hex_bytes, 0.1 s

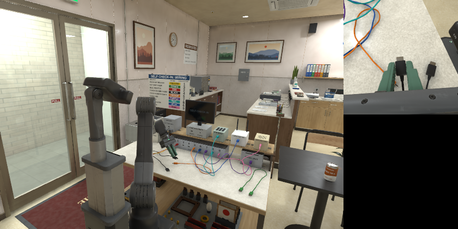R 28 571 1175, 48 77 -43, -67 -1 -75, 19. Base. Camera 656, 0 24 97, 100 -2 0

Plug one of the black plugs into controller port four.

7F87A37F88A680175BFEE800800800
